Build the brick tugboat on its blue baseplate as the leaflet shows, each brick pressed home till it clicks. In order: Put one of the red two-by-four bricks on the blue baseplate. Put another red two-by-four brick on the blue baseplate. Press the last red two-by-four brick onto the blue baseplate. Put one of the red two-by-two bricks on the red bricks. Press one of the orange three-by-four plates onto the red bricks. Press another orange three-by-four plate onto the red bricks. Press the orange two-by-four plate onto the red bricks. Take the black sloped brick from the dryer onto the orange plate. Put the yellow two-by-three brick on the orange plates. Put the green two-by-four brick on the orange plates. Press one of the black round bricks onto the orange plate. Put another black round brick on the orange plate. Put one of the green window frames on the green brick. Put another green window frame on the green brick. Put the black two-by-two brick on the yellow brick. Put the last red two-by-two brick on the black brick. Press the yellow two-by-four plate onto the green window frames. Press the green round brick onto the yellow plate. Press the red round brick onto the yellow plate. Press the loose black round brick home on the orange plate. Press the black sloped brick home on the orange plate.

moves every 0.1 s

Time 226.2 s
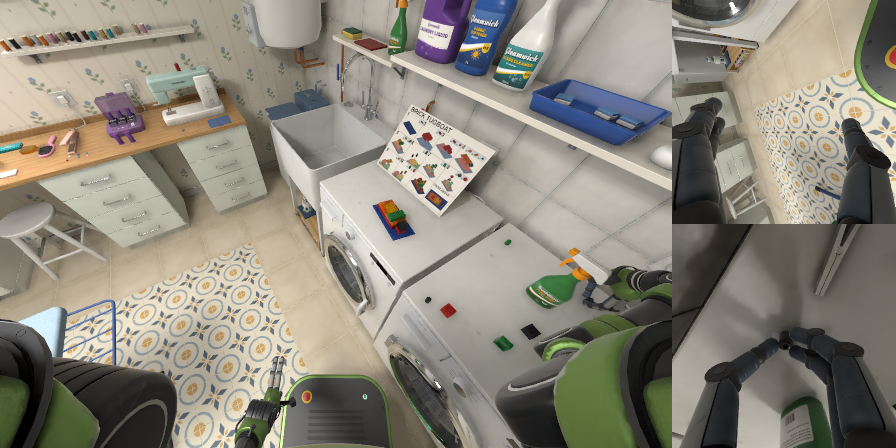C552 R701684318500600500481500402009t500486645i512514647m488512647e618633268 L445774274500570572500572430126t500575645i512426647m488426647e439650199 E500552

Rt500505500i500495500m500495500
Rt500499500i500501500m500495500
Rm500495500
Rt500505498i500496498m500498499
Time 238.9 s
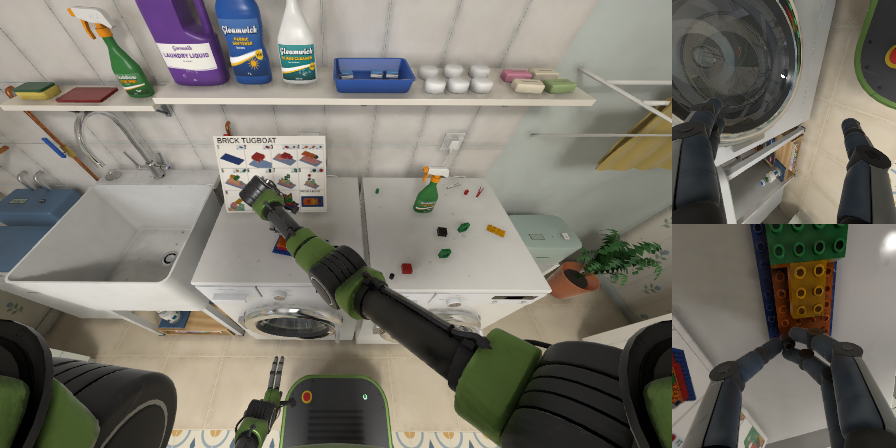C552 R451675381502600491478492403002t500490645i512514647m488504645e503615304 L446774273500570572500572430126t500575645i512426647m488426647e441650199 E500552

hold
hold
R501499500501500500500
hold
R501500499
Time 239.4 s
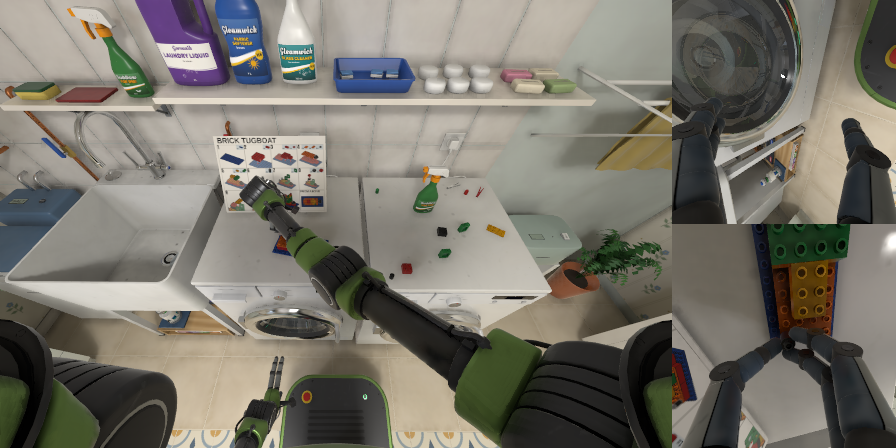C552 R451675381502600492478492403002t500490645i512514647m488504645e503616304 L446774273500570572500572430126t500575645i512426647m488426647e441650199 E500552

R501501499
R501502499
R501502499
hold
hold
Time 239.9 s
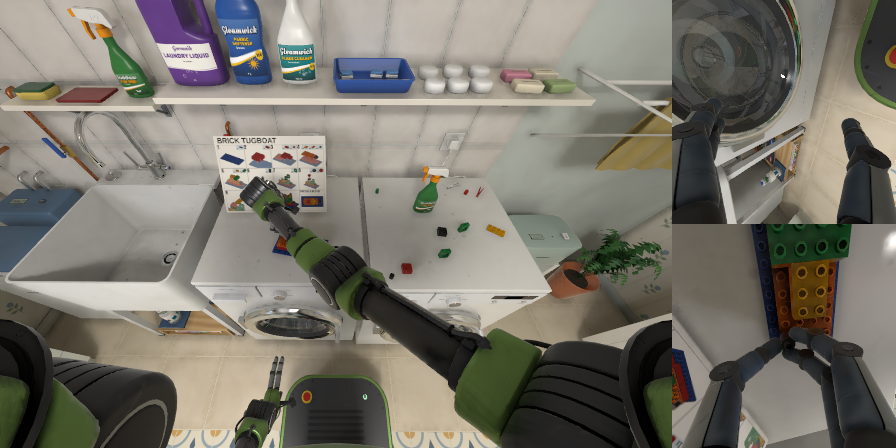C552 R451676381502600492478493403002t500490645i512514647m488504645e503616304 L446774274500570572500572430126t500575645i512426647m488426647e440650199 E500552

R501500499t500504498i500493497
R501499499t500500501i500500501
Rt500498500i500501500m500502500
R501498499t500497500i500502500m500503500
R501495499t500496499i500503499m500505500
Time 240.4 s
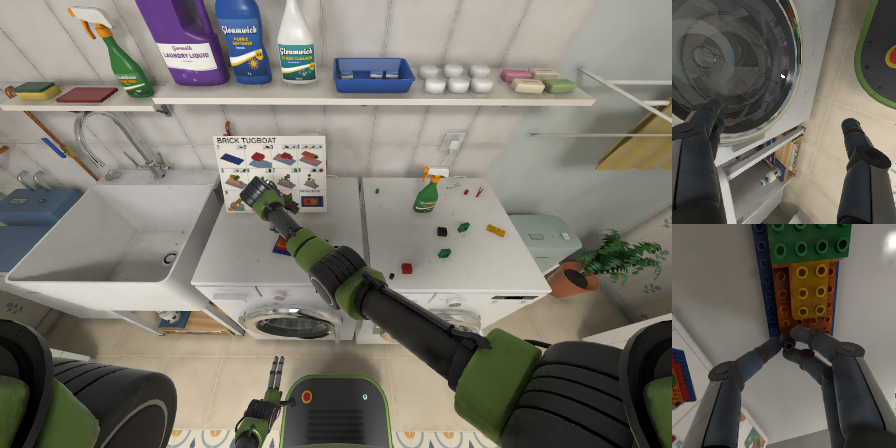C552 R451676381502600492478493403005t500489645i512516647m488505645e503616304 L446774273500570572500572430126t500575645i512426647m488426647e441650199 E500552

R501490498t500492500i500507500m500513501
R501484496i500507499m500515501
R500480493499500501500i500503500m500510501
R500483486496500503500i500498500m500504501
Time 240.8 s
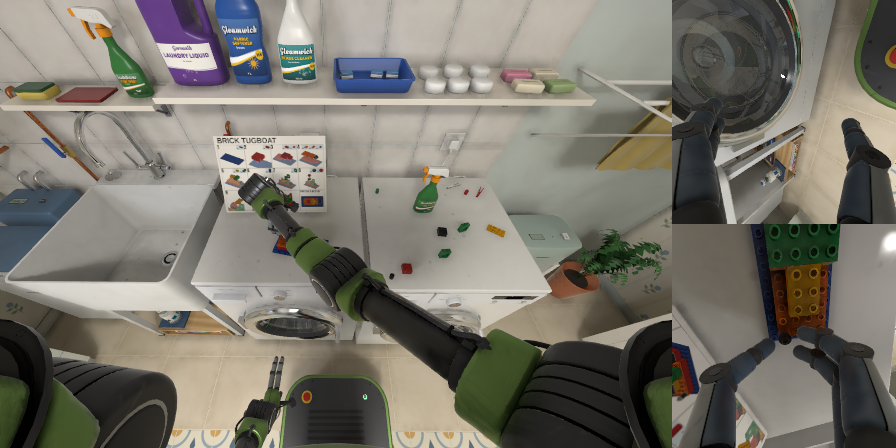C552 R451672380502600492478492403022t500481645i512523646m488518646e503617303 L446774273500570572500572430126t500575645i512426647m488426647e441650199 E500552

R499489481495499505500t500499500
R500498483495499504500i500497500
R500503490
R501506496
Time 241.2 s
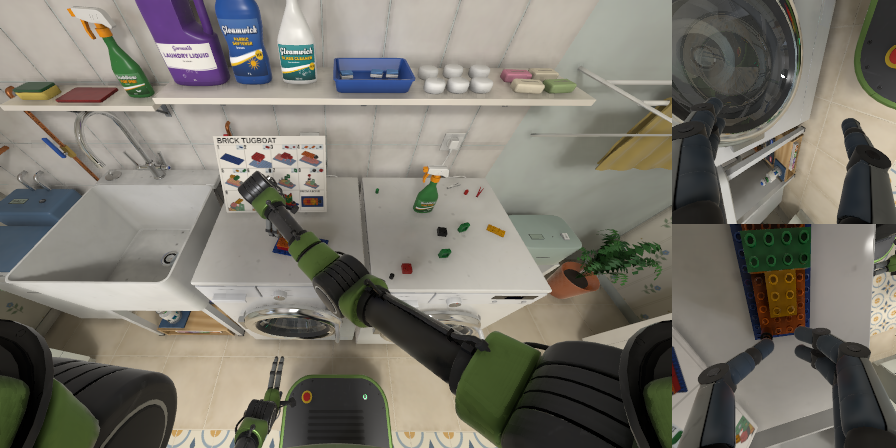C552 R450670375498599487479487403022t500480645i512520647m488519647e505621301 L446774273500570572500572430126t500575645i512426647m488426647e440650199 E500552

R501507499
R501507500
R501508499t500498501
R501506499
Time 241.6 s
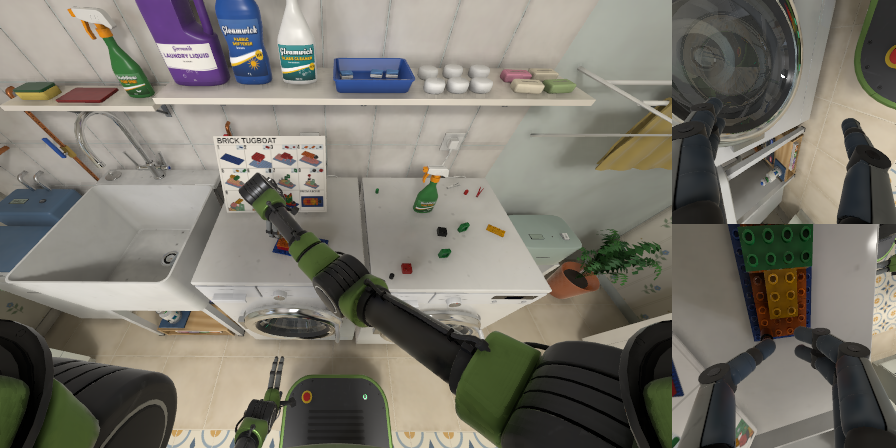C552 R450671376498599487479487403020t500482644i512519647m488519647e505620302 L446774274500569572500572431126t500575645i512426647m488426647e440650199 E500552

R501505498t500496502
R501499498
R501493498t500495502
R501493499t500495502
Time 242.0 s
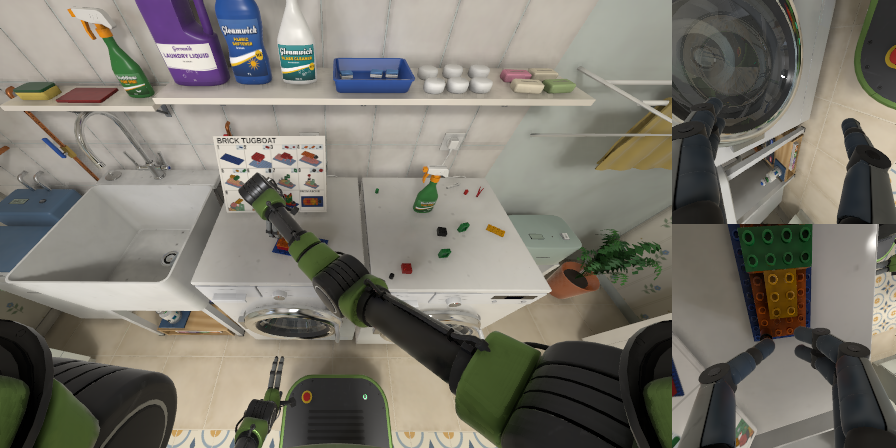C552 R450671375498599487479486403022t500480645i512519647m488519647e505620301 L446774274500570572500572430126t500575645i512426647m488426647e440650199 E500552

R501494499t500497501
Rt500501500
Rt500502499
hold
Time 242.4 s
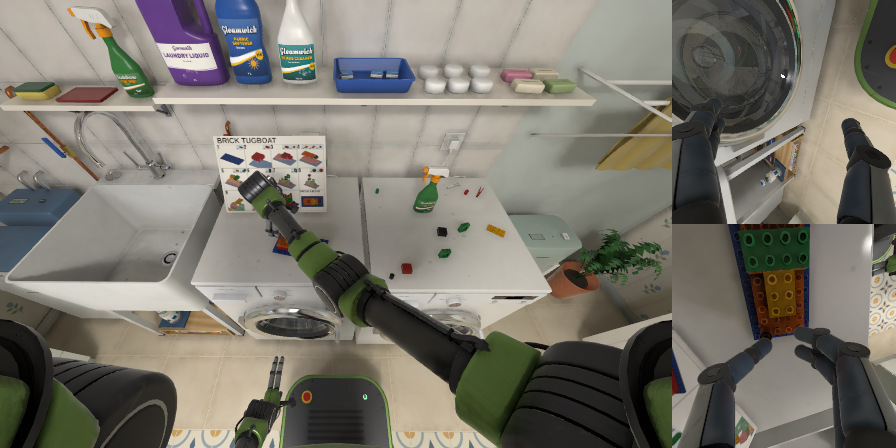C552 R450669375498599486479486403023t500479646i512519647m488519647e505620301 L446774273500570572500572430126t500575645i512426647m488426647e440650199 E500552

R501498499t500498499i500503500m500503500
R501493500
R503487499
R511478496i500501500
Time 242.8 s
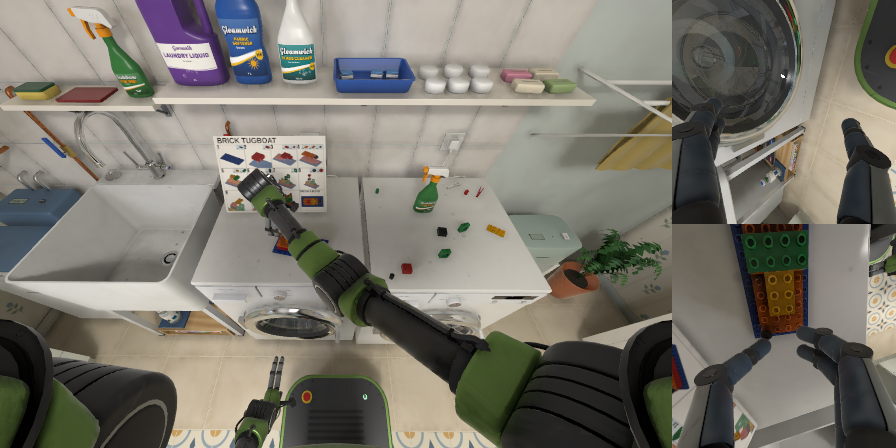C552 R450667375498599486479486403028t500477645i512522647m488521647e505620301 L446774273500570572500572430126t500575645i512426647m488426647e441650199 E500552

R523474490500501500500
R542479484501501500500
R559489478502502500500
R571500474502502499500
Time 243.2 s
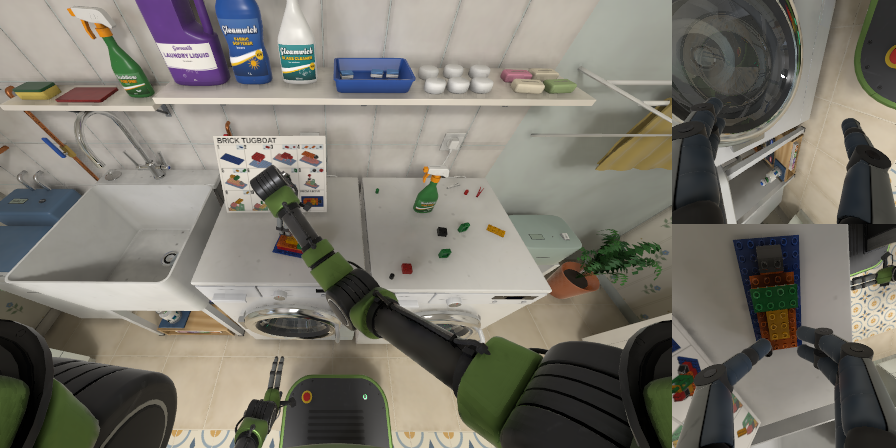C552 R465661370497599488478488403028t500477645i512522647m488522647e512630297 L446774273500570572500572430126t500575645i512426647m488426647e441650199 E500552

R576505472502503499500
R577508471502503499500
R577509471503504499500
R577509471503504498500
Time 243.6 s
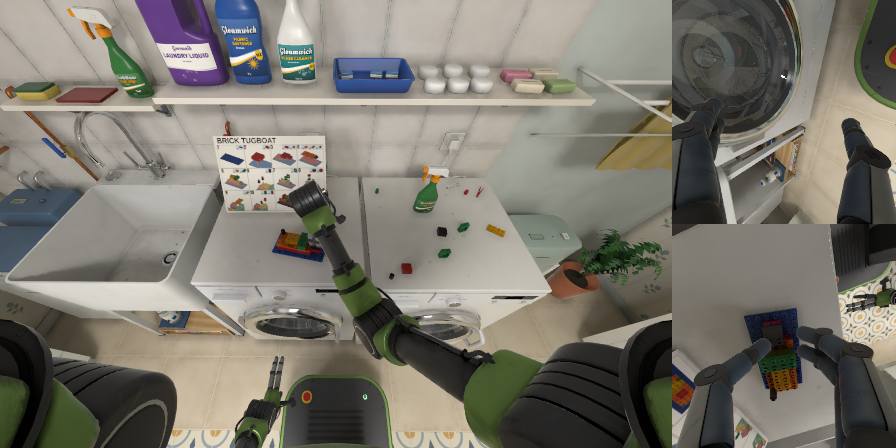C552 R490663361497600492474492404028t500477645i512522647m488522647e527645287 L446774273500570572500572430126t500575645i512426647m488426647e440650199 E500552

R578508471503504498500
R578508471503504498500
R578508471504503498500
R577509471503503498500
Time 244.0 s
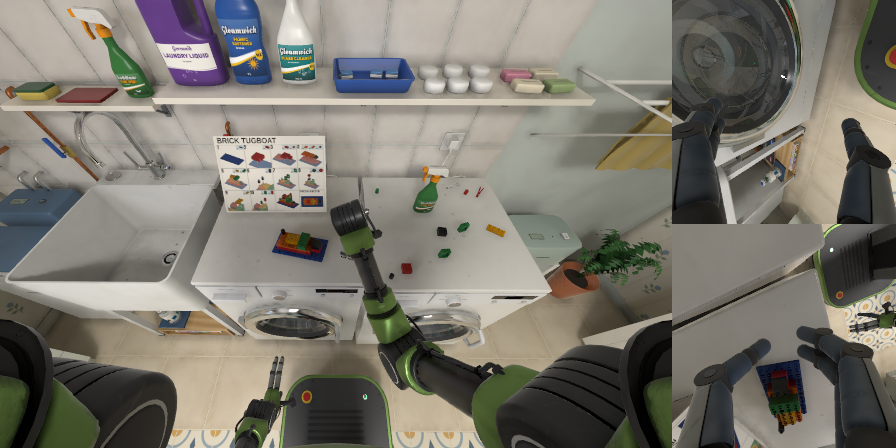C552 R513666353498600496470496405028t500477645i512522647m488522647e541655273 L446774274500570572500572430126t500575645i512426647m488426647e440650199 E500552

R576509472503503498500
R572509473502503498500
R565510476502503499500
R553514480
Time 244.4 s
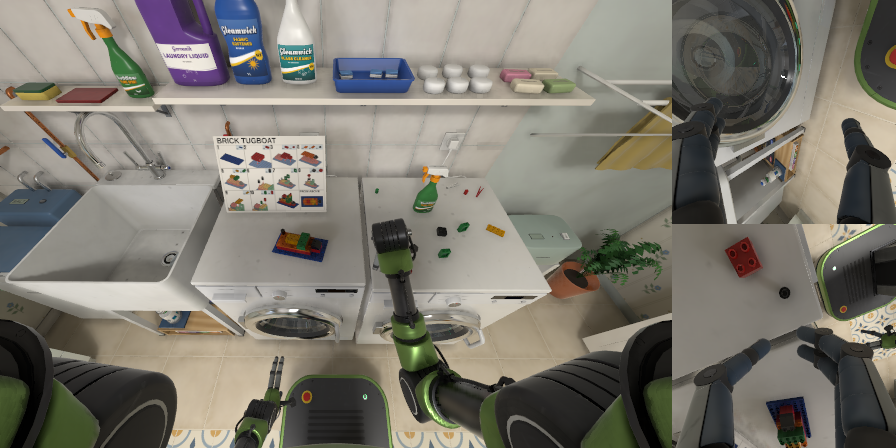C552 R540669343499600500467499406028t500477645i512522647m488522647e551660259 L446774274500569572500572431126t500575645i512426647m488426647e440650199 E500552

R540516485501501499500
R524513491
hold
hold
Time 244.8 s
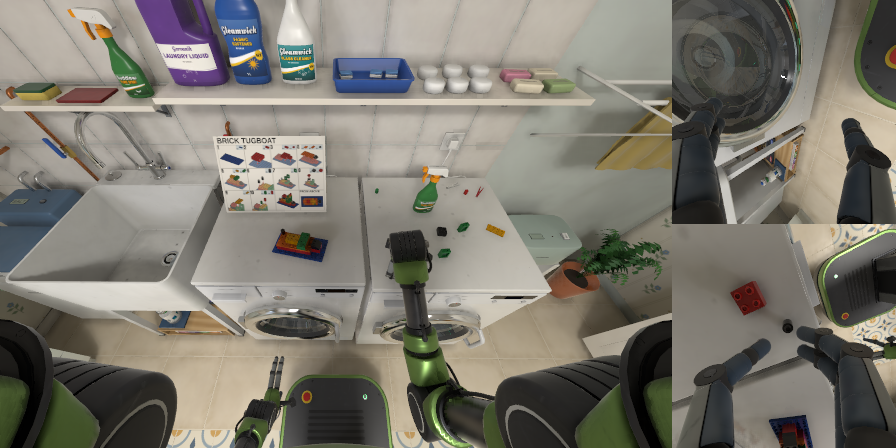C552 R548673340500600500466500406028t500477645i512522647m488522647e555661251 L446774274500569572500572431126t500575645i512426647m488426647e440650199 E500552

hold
hold
hold
R500513498
R500526497500499500500
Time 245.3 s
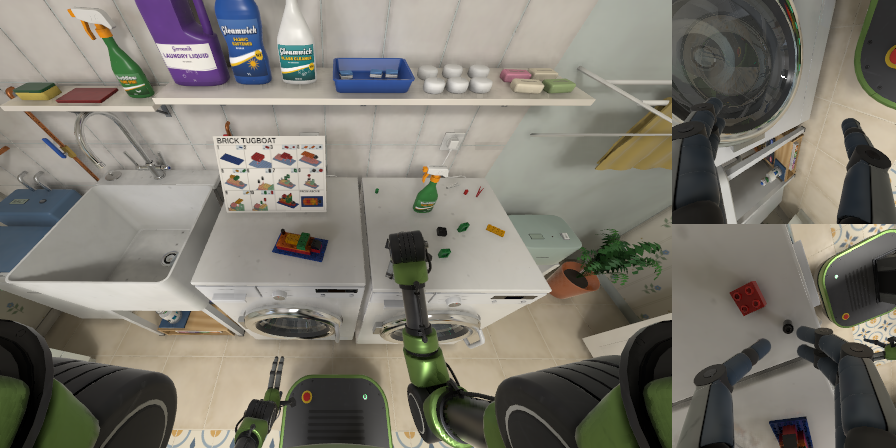C552 R548675340500600500466500406028t500477645i512522647m488522647e555661250 L446774274500570572500572430126t500575645i512426647m488426647e440650199 E500552

R500533497
R500528497
R500517499
hold
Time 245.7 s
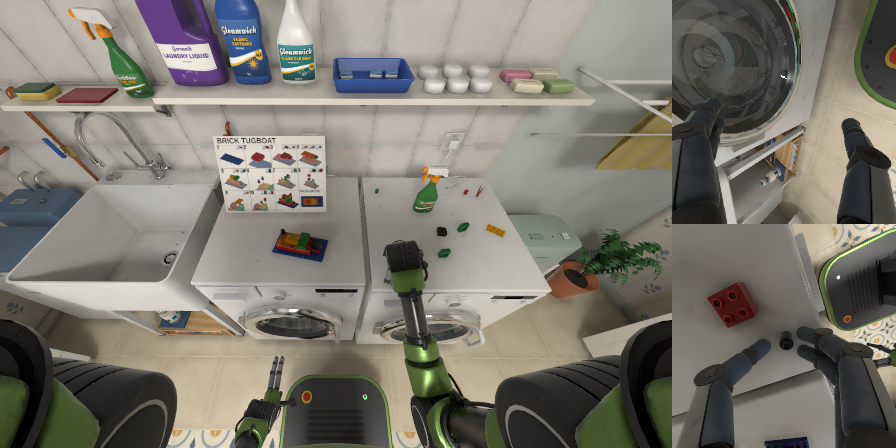C552 R548684340500600500467500406028t500477645i512522647m488522647e556662245 L446774274500569572500572431126t500575645i512426647m488426647e440650199 E500552

hold
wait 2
Rt500504500i500495500m500495500
hold
Rt500504500i500495500m500495500
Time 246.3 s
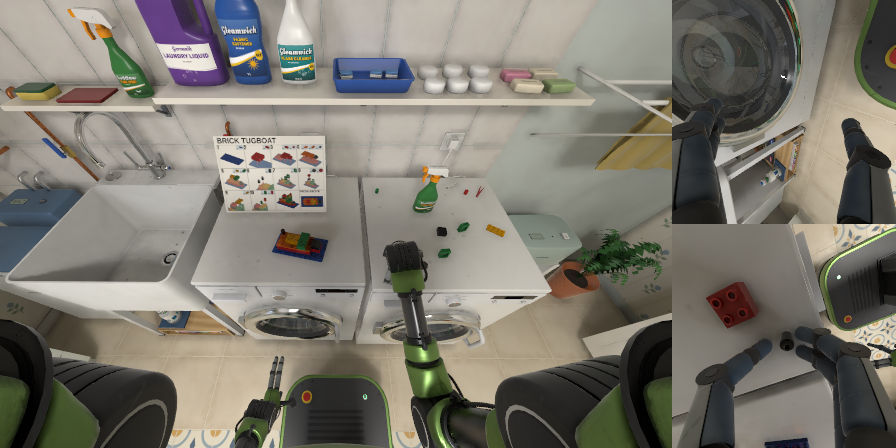C552 R548684340500600500467500406023t500479645i512519647m488519647e556662245 L446774274500570572500572430126t500575645i512426647m488426647e440650199 E500552

Rt500504500i500495500m500494500
Rt500504500i500495500m500495500
Rt500504500i500495500m500494500
Rt500504501i500495500m500494500
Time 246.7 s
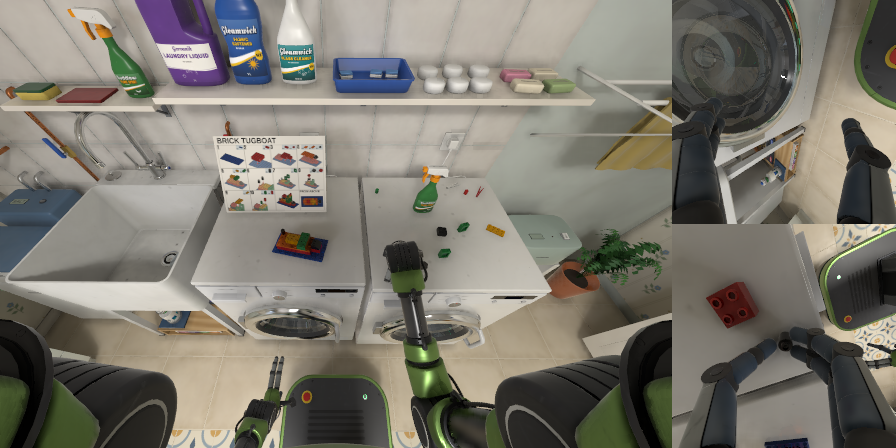C552 R548684340500600500467500406014t500483645i512514647m488514647e556662245 L446774274500570572500572430126t500575645i512426647m488426647e440650199 E500552

Rt500504501i500495500m500494500
Rt500505500i500495500m500494500
Rt500502499i500499499m500497499
Rt500505497i500496498m500497498
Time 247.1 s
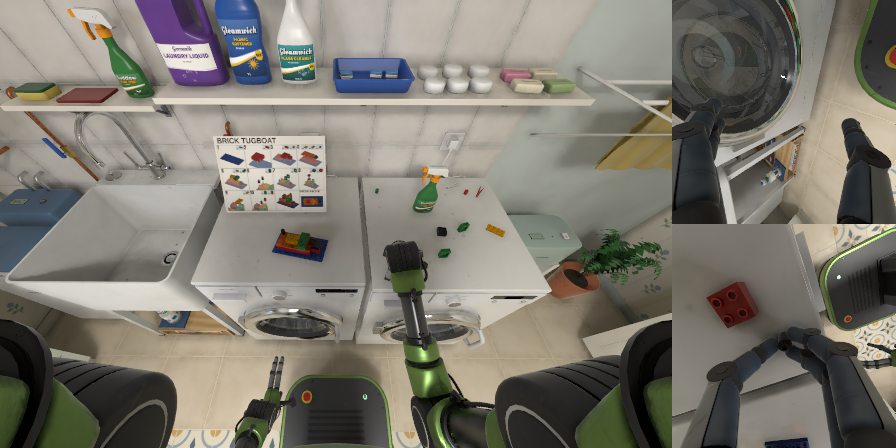C552 R548684340500600500467500406007t500486646i512511648m488508647e556662245 L446774274500569572500572431126t500575645i512426647m488426647e440650199 E500552

Rt500509496i500493497m500495497
hold
Rt500507498i500492497m500497499
R500498499
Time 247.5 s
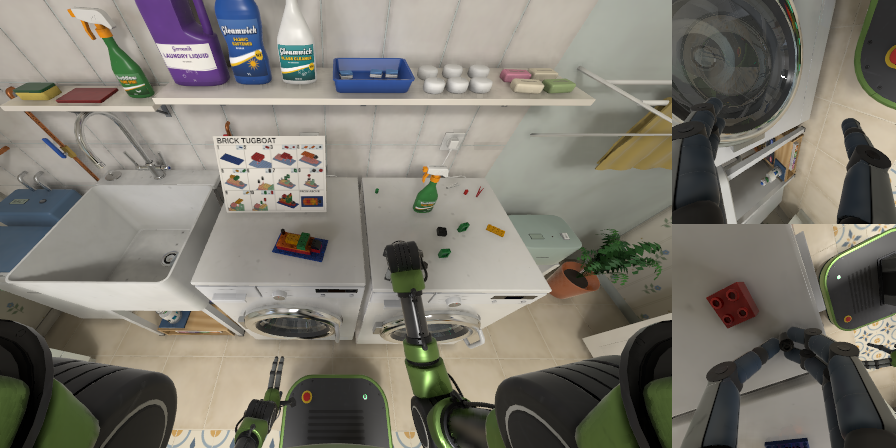C552 R548684340500600500467500406004t500488645i512512647m488506646e556662245 L446774274500570572500572430126t500575645i512426647m488426647e440650199 E500552

R500494499
R500489499
R500483500
R500477500
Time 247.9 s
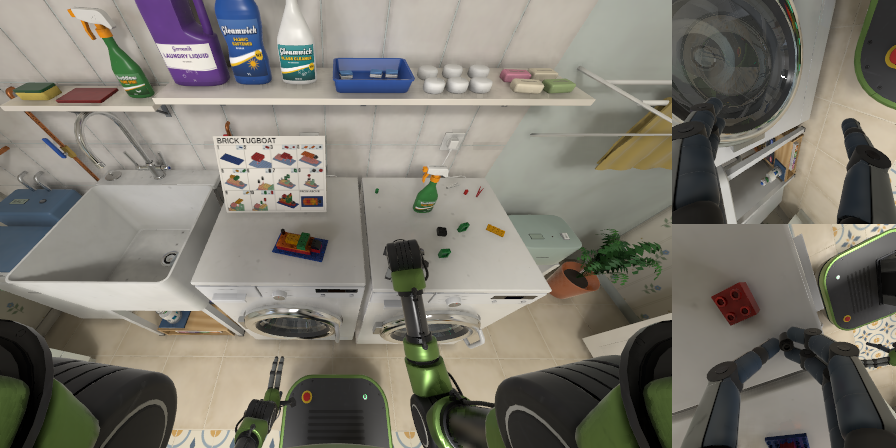C552 R548681340500600500467500406004t500488645i512512647m488507646e555662246 L446774274500569572500572431126t500575645i512426647m488426647e440650199 E500552

R500472500
R500475499
R500484499
hold
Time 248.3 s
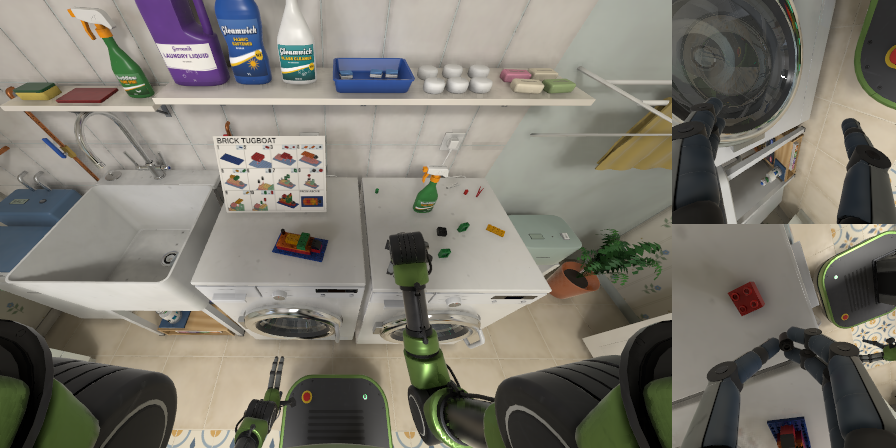C552 R548673340500600500467500406004t500488645i512512647m488507646e555661250 L446774274500570572500572430126t500575645i512426647m488426647e440650199 E500552

hold
Ri500491496
hold
hold
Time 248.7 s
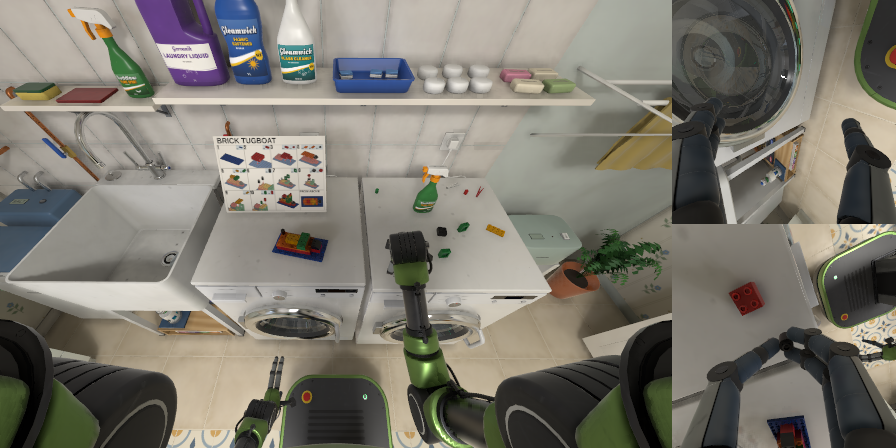C552 R548673340500600500467500406004t500488645i512512647m488506646e555661250 L446774274500570572500572430126t500575645i512426647m488426647e440650199 E500552

hold
R499500500
hold
hold
hold
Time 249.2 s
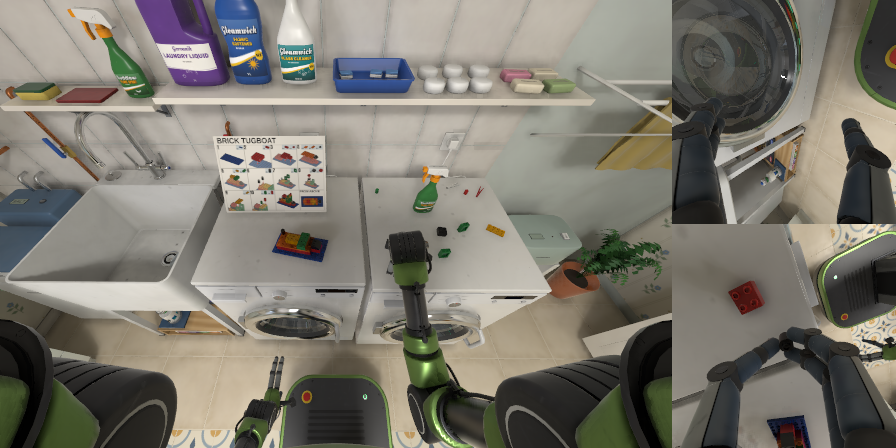C552 R547673340500600500467500406004t500488645i512512647m488506646e555661250 L446774274500570572500572430126t500575645i512426647m488426647e440650199 E500552

R484496501
R466492503
R446490506500502500500
R433491508499503500500
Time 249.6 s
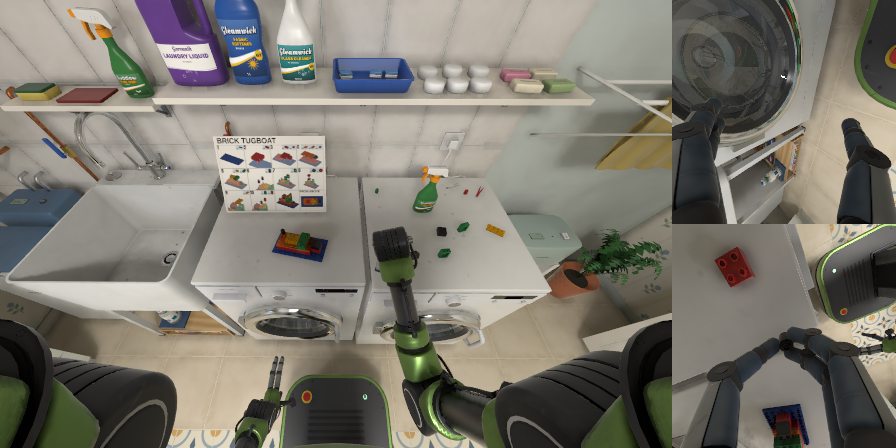C552 R535671341500600500466500406004t500488645i512512647m488506646e553661254 L446774274500569572500572431126t500575645i512426647m488426647e440650199 E500552

R425492509499505501500
R422492509499506501500
R421492511499507501500
R421492513498508501500
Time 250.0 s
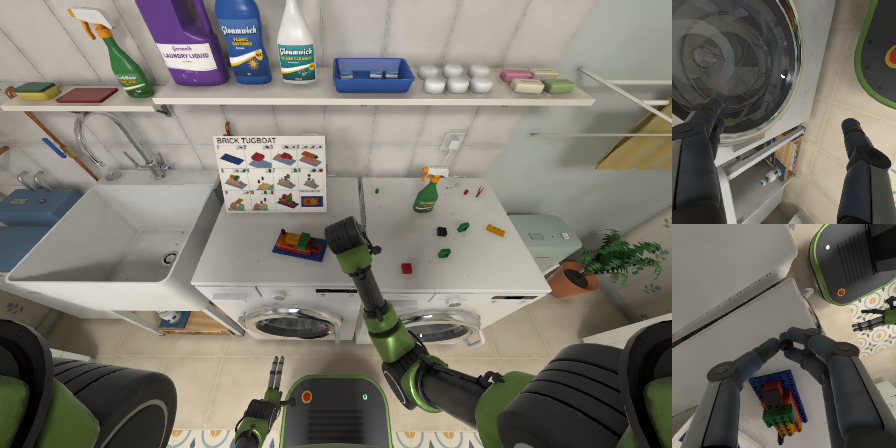C552 R509669345500600499459499409004t500488645i512512647m488506646e543658265 L446774274500570572500572430126t500575645i512426647m488426647e440650199 E500552

R421492516498508501500
R422493520499508501500
R424493524499508501500t500508497i500489496
R426494528499507501500t500509496i500489495m500496498
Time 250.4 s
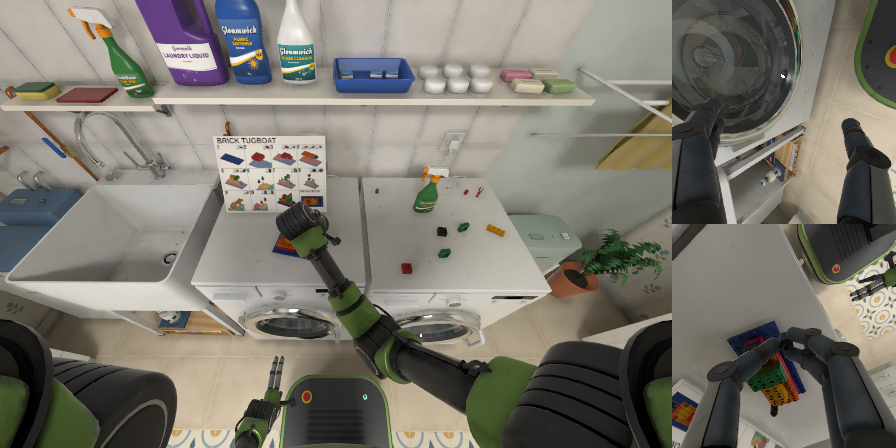C552 R483666352500600496451497413004t500488645i512511647m488506646e527650278 L446774274500570572500572430126t500575645i512426647m488426647e440650199 E500552

R428494533499507501500i500488495
R431495536499507502500
R436498537500506502500
R443503534500505502500m500497499
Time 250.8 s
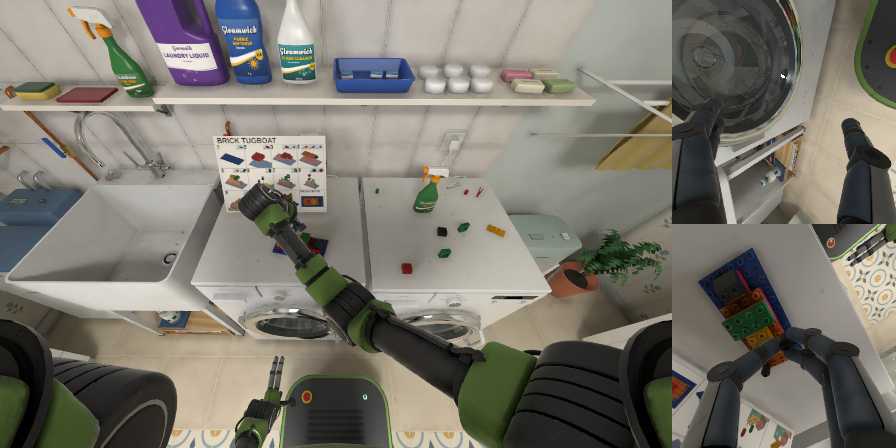C552 R459666364499600495444495417003t500488645i512511647m488506646e510634291 L446774273500570572500572430126t500575645i512426647m488426647e441650199 E500552

R457513527
R471520518
R486519509
hold
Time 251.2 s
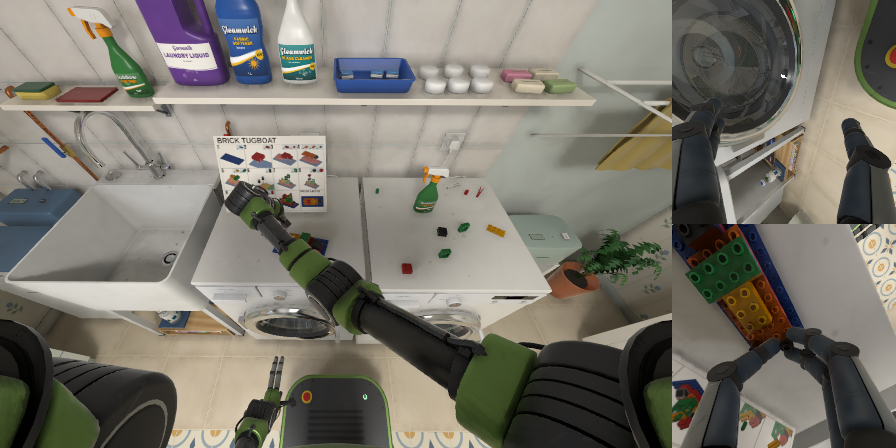C552 R449671370498600495443495418003t500488645i512511647m488506646e501621297 L446774273500570572500572430126t500575645i512426647m488426647e441650199 E500552

hold
hold
hold
hold
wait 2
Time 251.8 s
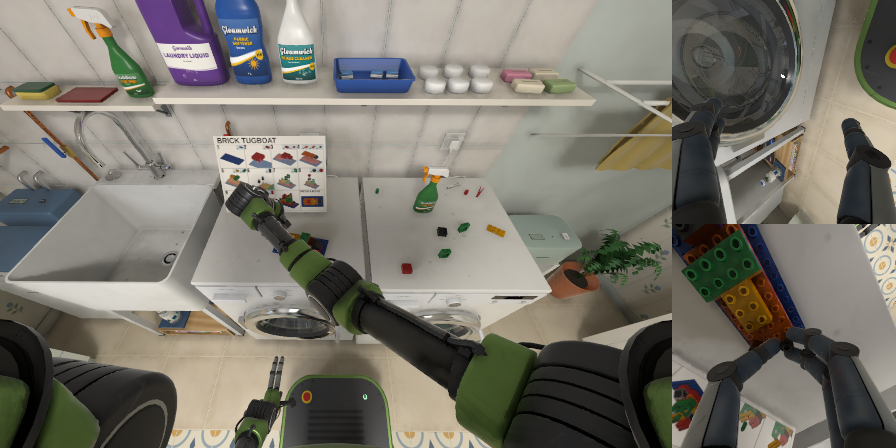C552 R449672370497600495443495418003t500488645i512511647m488506646e501621297 L446774273500570572500572430126t500575645i512426647m488426647e441650199 E500552

R502498499
hold
hold
hold
R501506497
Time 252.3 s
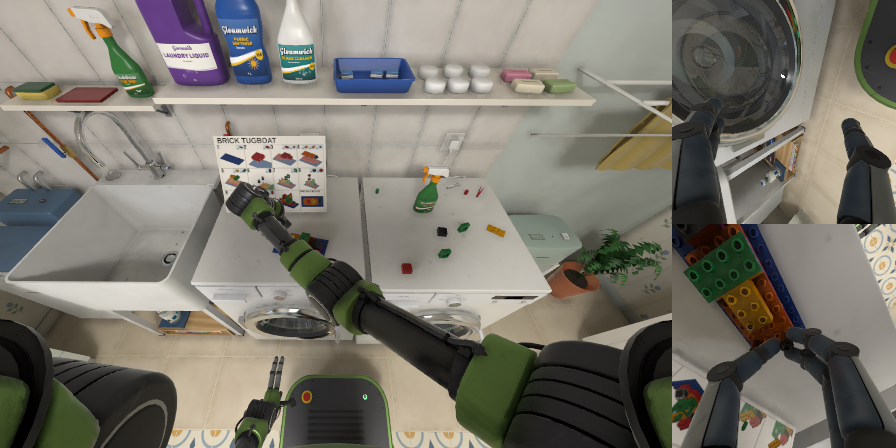C552 R449672370497600495443495418003t500488645i512511647m488506646e502621297 L446774273500570572500572430126t500575645i512426647m488426647e441650199 E500552

R501511494500500501500
R501512494
R501506496501500502500
hold
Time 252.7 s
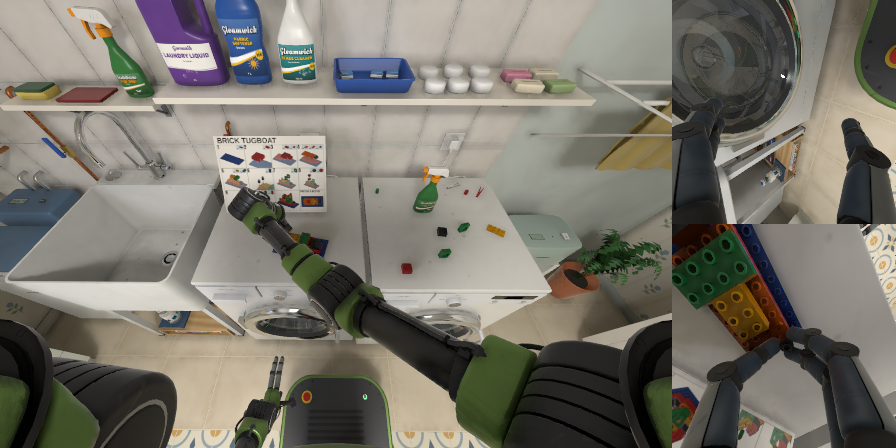C552 R449675369496600496443494418003t500488645i512511647m488506646e502623296 L446774273500570572500572430126t500575645i512426647m488426647e441650199 E500552

Ri500487494
R501499500500500500500
hold
hold
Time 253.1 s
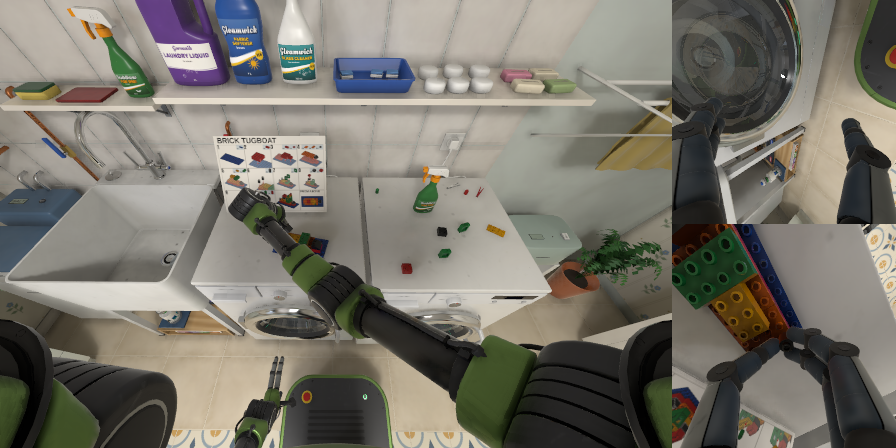C552 R449675369496600496443494418003t500488645i512511646m488506646e503623296 L446774273500570572500572430126t500575645i512426647m488426647e441650199 E500552

hold
R500498498
hold
R500500498501500501500
R501502499
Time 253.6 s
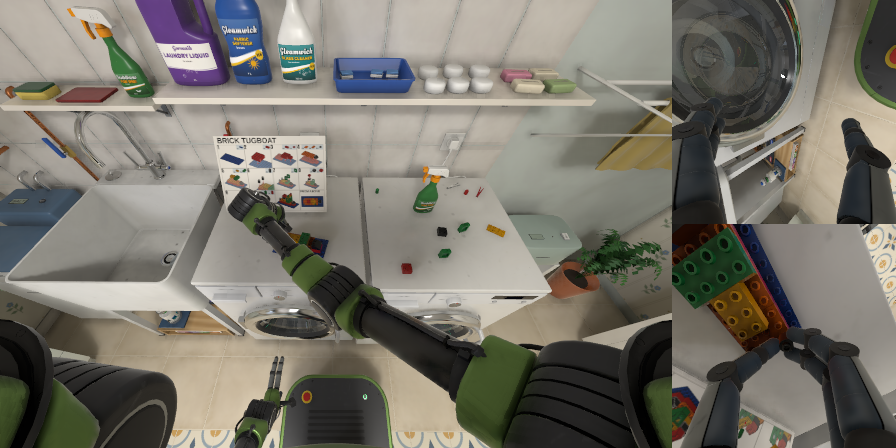C552 R449675369496600496443494418003t500488645i512511646m488506646e503623296 L446774273500570572500572430126t500575645i512426647m488426647e441650199 E500552

R501503499
R501502499
hold
R501501499
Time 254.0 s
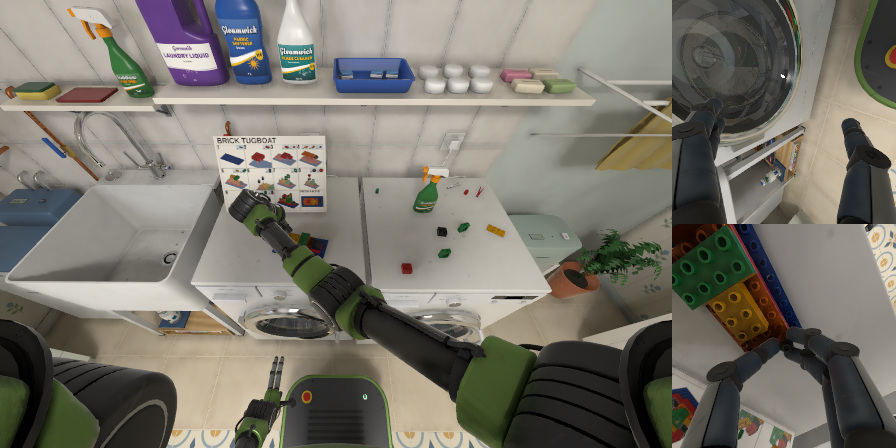C552 R449676369495600497443494418003t500488645i512511646m488506646e503624296 L446774273500570572500572430126t500575645i512426647m488426647e440650199 E500552

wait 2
R501499499t500506498i500490496m500498500
Rt500502499i500497499m500499500
R501498499t500499500i500501500m500501500
R501498499t500498500i500502500m500502500
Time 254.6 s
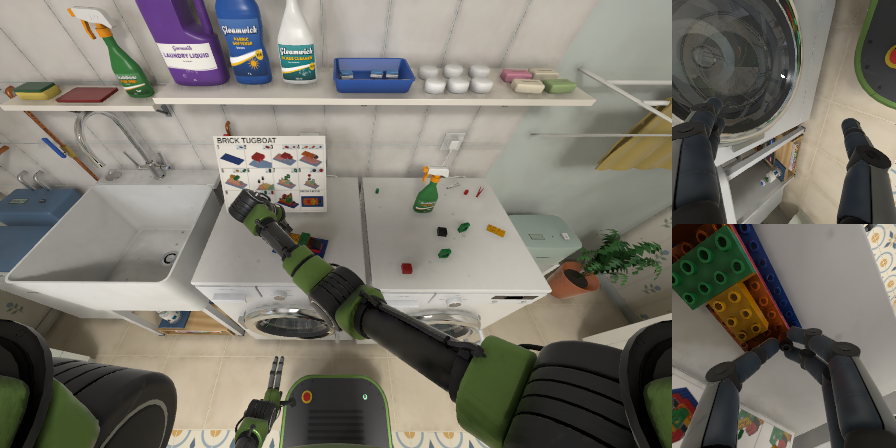C552 R449676369495600496443494418006t500487645i512512647m488507646e503624296 L446774273500570572500572430126t500575645i512426647m488426647e441650199 E500552

R501495499t500497500i500503500m500504500
R501491499t500496500i500504500m500505500
R500484498499500500500t500494500i500506500m500512500
R498479495498500501500t500496500m500510500
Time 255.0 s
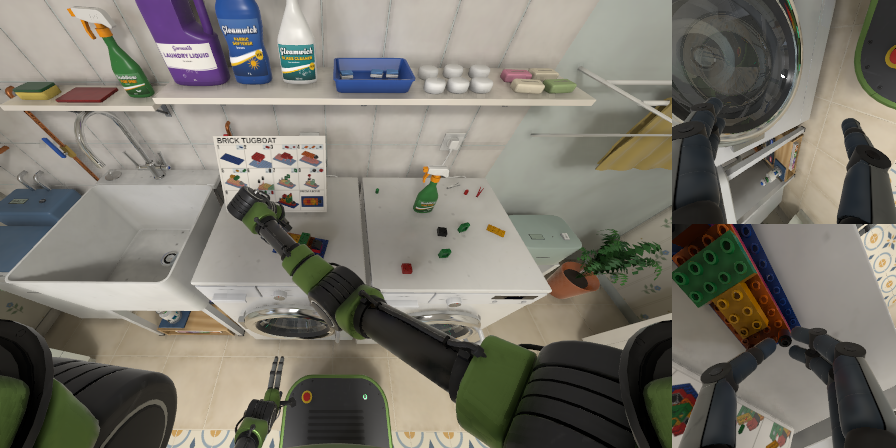C552 R449673369495600496443494418017t500482645i512517647m488514646e503624296 L446774273500570572500572430126t500575645i512426647m488426647e441650199 E500552

R494482490495500502500i500503500m500507500
R491489485492500503500
R493497487
R496503492496499502500
